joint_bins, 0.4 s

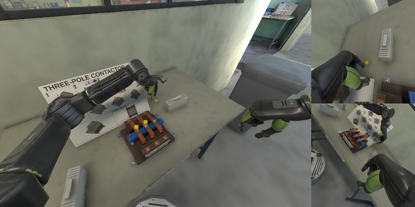R joints 129 88 -111 125 118 -71 -27, 336 -277 212, 0 0 -100, 43 90 0, 18, tips 15 24 124, 15 70 125, 6 44 74, -10 40 66, -21 39 60. L joints 72 24 -63 85 53 -79 37, 588 67 116, -7 -1 -100, -95 29 6, 19, tips 15 -23 124, 15 -71 125, 6 -44 74, -10 -40 66, -21 -39 59. Torso joints 412. Base. Camera 104 6 535, 72 7 -70, 9 -100 0

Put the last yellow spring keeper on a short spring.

128 128 128 128 128 128 128 48 128 128 128 128 128 128 128 128 128 128 128 128 128 128 128 127 93 120 56 98 159 130 52 128 128 128 128 128 128 128 128 128 128 128 128 128 128 128 128 128 128 128
